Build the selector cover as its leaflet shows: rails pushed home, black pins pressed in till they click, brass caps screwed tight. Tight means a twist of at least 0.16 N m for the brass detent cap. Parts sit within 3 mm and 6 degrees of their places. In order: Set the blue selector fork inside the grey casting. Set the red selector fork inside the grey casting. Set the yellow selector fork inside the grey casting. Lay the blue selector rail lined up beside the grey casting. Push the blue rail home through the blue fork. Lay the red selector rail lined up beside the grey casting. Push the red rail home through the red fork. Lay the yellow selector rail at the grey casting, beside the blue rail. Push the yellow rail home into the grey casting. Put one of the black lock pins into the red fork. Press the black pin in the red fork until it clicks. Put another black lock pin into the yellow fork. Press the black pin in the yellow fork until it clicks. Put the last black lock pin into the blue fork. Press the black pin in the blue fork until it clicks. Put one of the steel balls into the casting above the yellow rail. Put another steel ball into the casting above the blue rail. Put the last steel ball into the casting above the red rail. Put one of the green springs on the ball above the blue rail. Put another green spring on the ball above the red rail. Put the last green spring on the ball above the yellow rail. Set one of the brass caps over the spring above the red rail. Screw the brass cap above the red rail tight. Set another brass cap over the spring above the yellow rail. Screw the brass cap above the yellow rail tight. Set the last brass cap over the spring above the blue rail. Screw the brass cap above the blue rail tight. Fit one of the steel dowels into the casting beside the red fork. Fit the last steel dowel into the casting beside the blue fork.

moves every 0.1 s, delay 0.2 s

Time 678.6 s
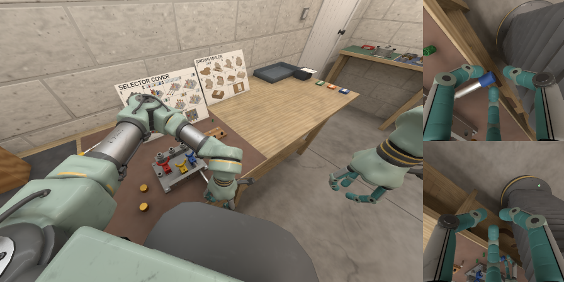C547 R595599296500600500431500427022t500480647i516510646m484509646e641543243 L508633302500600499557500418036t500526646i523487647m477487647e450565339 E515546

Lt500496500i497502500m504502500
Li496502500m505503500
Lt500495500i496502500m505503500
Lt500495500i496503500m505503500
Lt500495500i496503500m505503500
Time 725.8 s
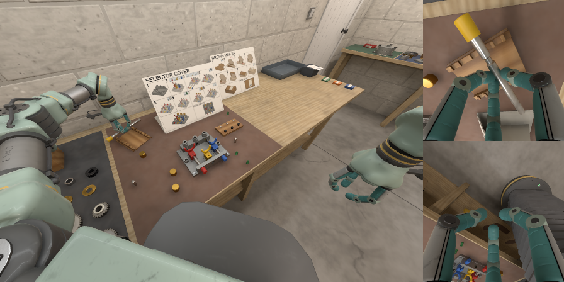C547 R595599296500600500431500427022t500480647i516510646m484509646e641543242 L390623386500600500415500552005t500521646i505498645m496498645e387558315 E515546

L576487468e502496502
L576487469500500500500e508497508
L576487469e513499513
L576486469e518499517
L575486469e522499520
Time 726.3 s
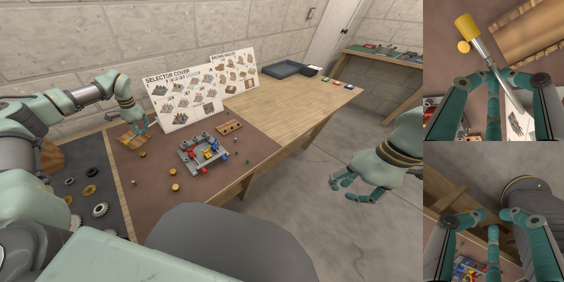C547 R595599296500600500431500427022t500480647i516510646m484509646e641543242 L419617374499600500415500552005t500521646i505498645m496498645e384555313 E515546

L575486469e527497523
L575487469e533496526
L575487469
L575487469
L574486469
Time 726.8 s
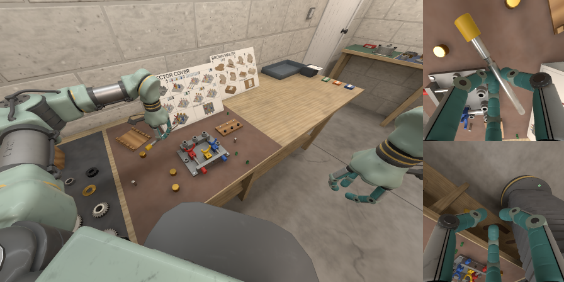C547 R595599296500600500431500427022t500480647i516510646m484509646e641543243 L449613362499600500415499552005t500521646i505498645m496498645e392554320 E515546

L571487470
L566488472
L554490476
L541492482
L523494489
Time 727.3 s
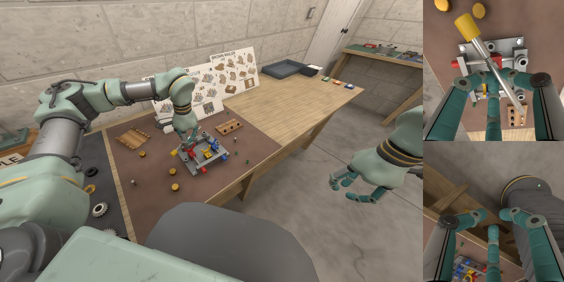C547 R595599296500600500431500427022t500480647i516510646m484509646e641543242 L478608350499600500415499552005t500521646i505498645m496498645e411552331 E515546

L510496494
hold
hold
hold
hold
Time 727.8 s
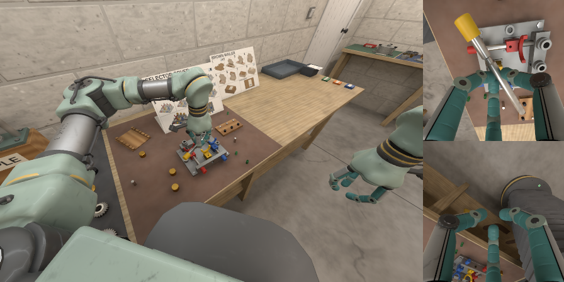C547 R595599296500600500431500427022t500480647i516510646m484509646e641543242 L489606346499600500415499552005t500521646i505498645m496498645e420552335 E515546

hold
hold
L498499500
hold
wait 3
B500499502
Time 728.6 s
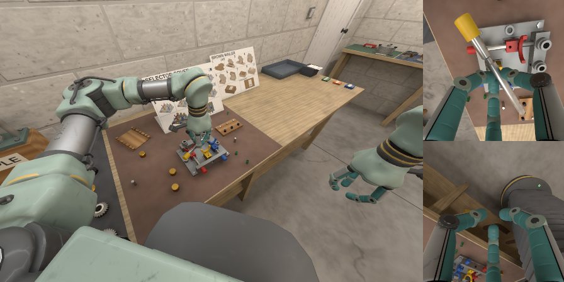C547 R595599296500600500431500427022t500480647i516510646m484509646e641543242 L489606346500600500415500552005t500521646i505498645m496498645e419552335 E515546

B500496507
B501491515
B501486524
B502482532
B503477540
B504473547
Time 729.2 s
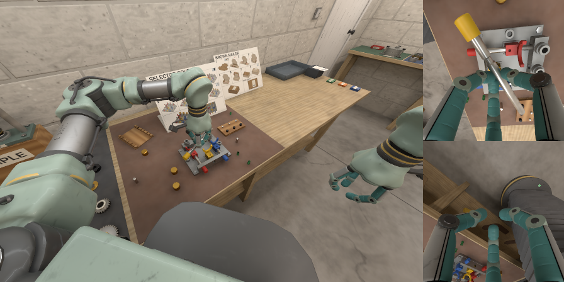C547 R595598296500600500431500427022t500480647i516510646m484509646e642543242 L489606346500600500415500552005t500521646i505498645m496498645e420552335 E515546

B504469555
B504465561
B505462567
B506459572
B507456577
